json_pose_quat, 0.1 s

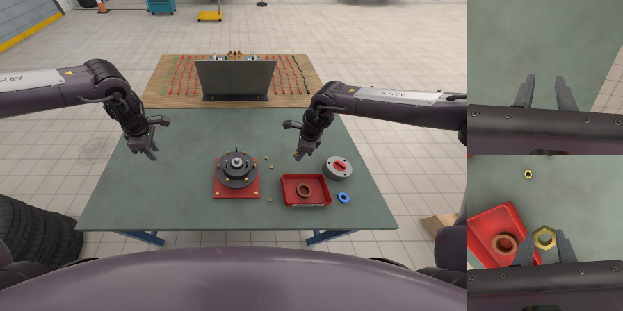R 527 -272 114, 0 0 -100, 96 -28 0, 31. L 479 287 193, 0 0 -100, -100 -9 0, 30. Base. Head 0 55. Camera 128 0 683, 57 0 -82, 0 -100 0
{"right": {"position": [0.527, -0.272, 0.114], "rotation": [0.002, 0.801, 0.599, 0.000], "gripper": 0.031}, "left": {"position": [0.479, 0.287, 0.193], "rotation": [0.000, -0.738, 0.675, 0.000], "gripper": 0.030}, "base": [0.000, 0.000, 0.000], "head": [-0.001, 0.961]}

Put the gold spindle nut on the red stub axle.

{"right": {"position": [0.517, -0.218, 0.144], "rotation": [-0.001, 0.726, 0.687, -0.001], "gripper": 0.000}, "head": [0.001, 0.962]}
